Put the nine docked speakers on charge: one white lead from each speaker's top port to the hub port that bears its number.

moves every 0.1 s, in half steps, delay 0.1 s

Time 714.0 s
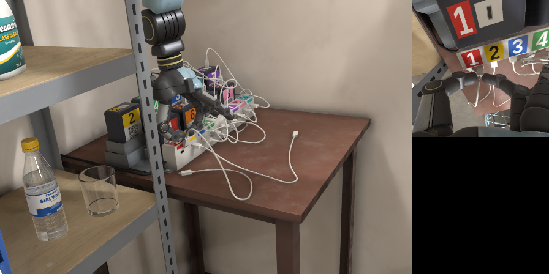C521 R479596502509600500576493565008t500482659i530626656m500513661r470624657e505424461

R500498500
R509494496
R517490488503500504500
R522488487510496512500
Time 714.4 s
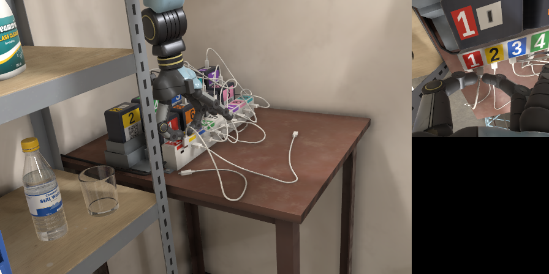C521 R479595502507600503576493565008t500482659i530626656m500513661r470624657e506421460

R522490487519494521500
R521492486522492527500
R521492486524492528500
R520492487524490528500
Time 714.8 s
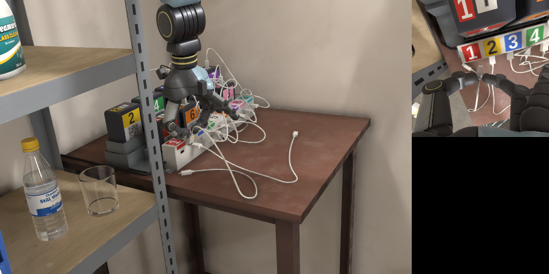C521 R483593499492598516574496567008t500482659i530626656m500513661r470624657e511413466

R520494487524490528500
R519498485524492528500
R519500485524492528500
R519500485523492529500
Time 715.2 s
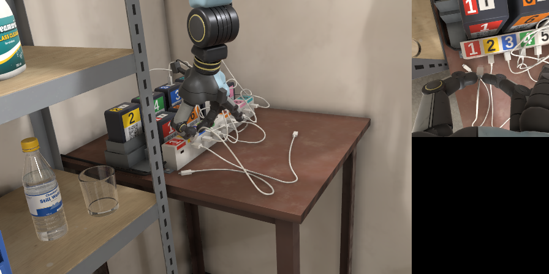C521 R486592497472591531570497571008t500482659i530626656m500513661r470624657e515415477

R519500485523492529500
R520502487523492529500
R518502487526490529500e478570500
R518504487526492529500e471578490
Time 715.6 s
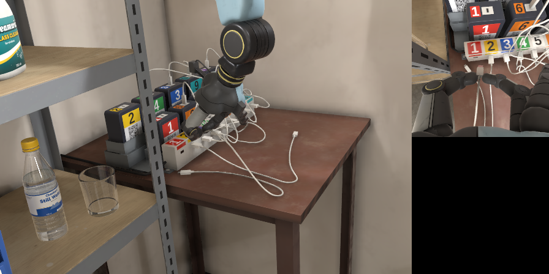C521 R489591495456580541566499575008t500482659i530626656m500513661r470624657e514422480

R518506487525492530500e470592488
R518510487525492530500
R518514487526492529500
R513516487526490529500
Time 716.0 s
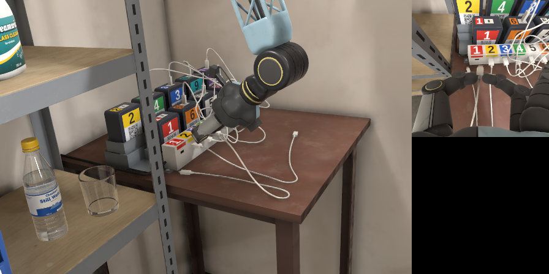C521 R493592491437559550562498579008t500482659i530626656m500513661r470624657e508444478

R510520489524490528500
R507530495521492526500
R503540495518494522500
R498548499
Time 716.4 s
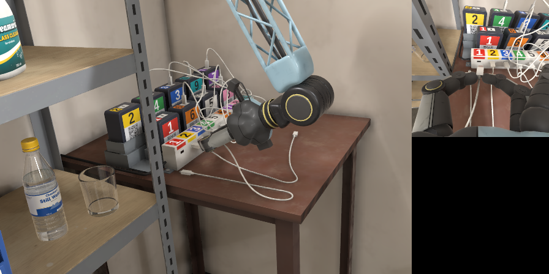C521 R494596489425540554557497582008t500482659i530626656m500513661r470624657e506465475

R495546502506500505500
R496528504
R499512502
R500502500
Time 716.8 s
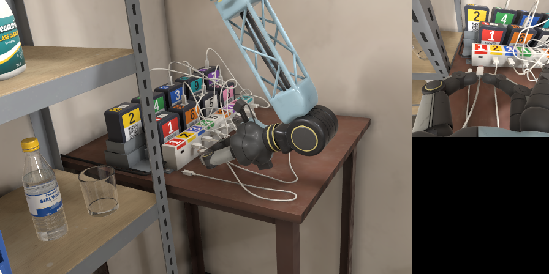C521 R493603489424534555557496582008t500482659i530626656m500513661r470624657e506474474

hold
hold
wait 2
R492502507501496503500e498504495
R483508516502490505500e499514493
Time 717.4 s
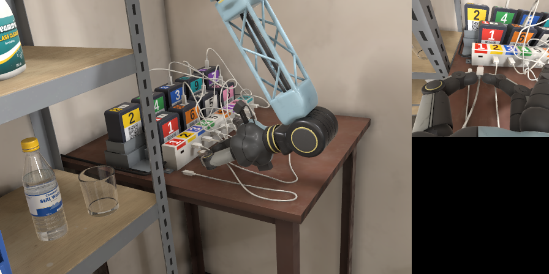C521 R493603490423534554556496583008t500482659i530626656m500513661r470624657e506474474

R473514527503486508500e502522496
R469516531504484509500
R468510529504488506500
R472506520
